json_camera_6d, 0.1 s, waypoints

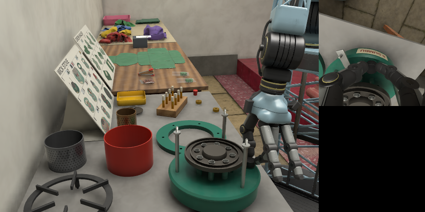R 254 127 828, -13 93 34, 32 36 -88, 14, tips 0 -20 176, 30 124 157, 0 17 178, -30 125 157. Base. Camera 540, -3 -92 -39
{"arm": {"position": [0.254, 0.127, 0.828], "rotation": [0.939, 0.002, 0.344, 0.320, 0.360, -0.876], "gripper": 0.014, "thumb": [0.000, -0.020, 0.176], "index": [0.030, 0.124, 0.157], "middle": [0.000, 0.017, 0.178], "ring": [-0.030, 0.125, 0.157]}, "base": [0.000, 0.000, 0.000]}

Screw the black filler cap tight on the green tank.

{"arm": {"position": [0.255, 0.130, 0.826], "rotation": [0.991, 0.103, 0.085, 0.045, 0.342, -0.939], "gripper": 0.014, "thumb": [0.000, -0.020, 0.176], "index": [0.030, 0.125, 0.157], "middle": [0.000, 0.018, 0.178], "ring": [-0.030, 0.125, 0.157]}, "base": [0.000, 0.000, 0.000]}
